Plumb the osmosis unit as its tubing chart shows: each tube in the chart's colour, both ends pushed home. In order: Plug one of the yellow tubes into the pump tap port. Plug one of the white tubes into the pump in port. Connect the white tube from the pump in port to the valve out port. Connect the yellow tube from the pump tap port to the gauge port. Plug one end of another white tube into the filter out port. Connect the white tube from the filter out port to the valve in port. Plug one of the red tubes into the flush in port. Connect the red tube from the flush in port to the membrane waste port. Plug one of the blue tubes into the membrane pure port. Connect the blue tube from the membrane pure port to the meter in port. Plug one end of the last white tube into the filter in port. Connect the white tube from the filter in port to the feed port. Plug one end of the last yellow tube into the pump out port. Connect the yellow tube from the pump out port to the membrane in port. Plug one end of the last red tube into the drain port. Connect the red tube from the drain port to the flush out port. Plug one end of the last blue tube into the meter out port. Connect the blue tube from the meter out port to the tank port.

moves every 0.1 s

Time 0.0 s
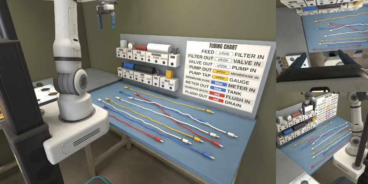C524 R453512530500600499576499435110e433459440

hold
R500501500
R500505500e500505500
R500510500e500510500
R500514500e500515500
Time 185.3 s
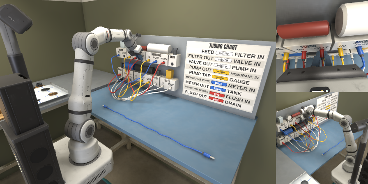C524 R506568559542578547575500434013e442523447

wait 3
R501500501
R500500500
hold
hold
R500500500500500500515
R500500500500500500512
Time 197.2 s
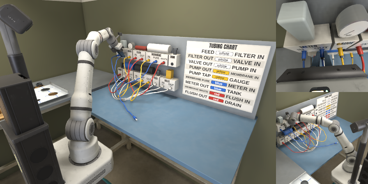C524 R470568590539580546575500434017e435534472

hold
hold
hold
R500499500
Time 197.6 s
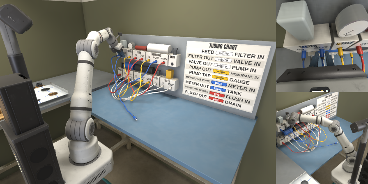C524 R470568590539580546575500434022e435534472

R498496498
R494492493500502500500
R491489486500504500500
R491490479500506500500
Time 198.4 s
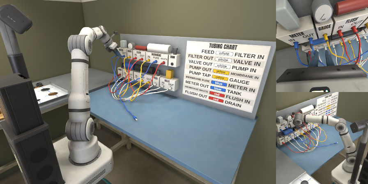C524 R465565570549579536558501419022e431526457

R500515441499522500500
R502516439499523500500
R503516438500523501500
R504517438500524501500
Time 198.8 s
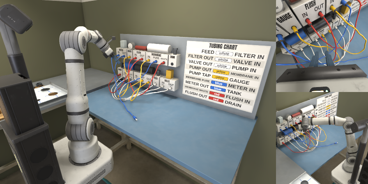C524 R466572544558579518529501404022e429521441

R507516438499524500500
R509516439499524501500
R510516439499524501500
R511516439499524500500
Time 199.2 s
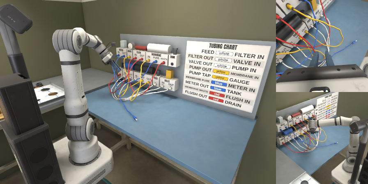C524 R470579517561580497494501400022e429519428

R513518441499523500500
R515521442499523501500
R516525445500524501500
R518528448500524501500
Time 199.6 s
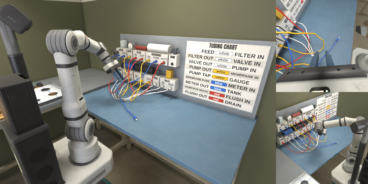C524 R477588493556580477460501408022e428519418

R520532450499524501500
R521536452499524500500
R521538455500523500500
R521539458500522500500
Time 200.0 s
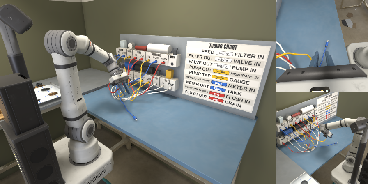C524 R484601474546580461434501425022e428519417

R518538464500521500500
R515535472500518500500
R511529480500514500500
R507523488500510500500
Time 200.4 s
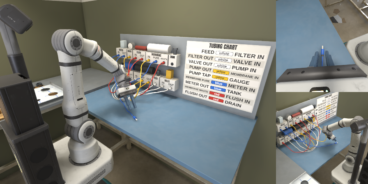C524 R492616460533580449416501446022e432519425

R503516494500506500500
R501508497500503500500
R501503499
hold
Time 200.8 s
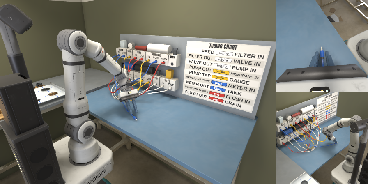C524 R493622457529580447411501454022e435519428

hold
hold
R500504500
R501509499500500501500
R501513499
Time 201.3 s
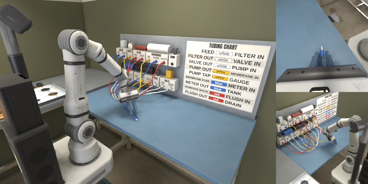C524 R493624457528580447412500453022e435519429

R501514499
R500512500500499500500
R500508500
R500504500
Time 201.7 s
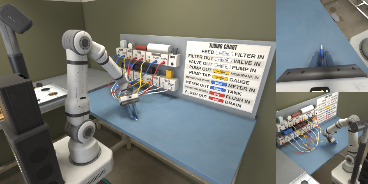C524 R494629457528580447412500453022e438520432

hold
hold
R500500500501500500478
hold
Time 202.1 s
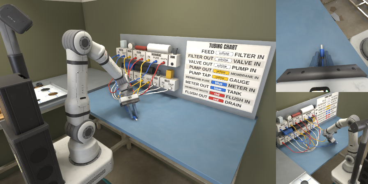C524 R494630457528580447412500453016e438520432

hold
hold
R500499500
R500496500
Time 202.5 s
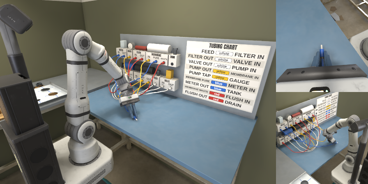C524 R494629457528580447412500453013e437520432

R501491501500499500500
R502482502500497500500
R503473504500496500500
R505463506499494500500
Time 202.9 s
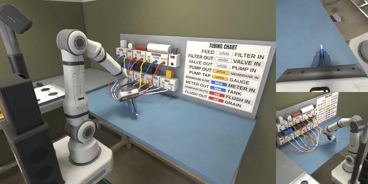C524 R494620458531580449414500449013e434519428

R508454508499492500500
R510447510500490500500
R511443512500488500500
R513445514499486499500
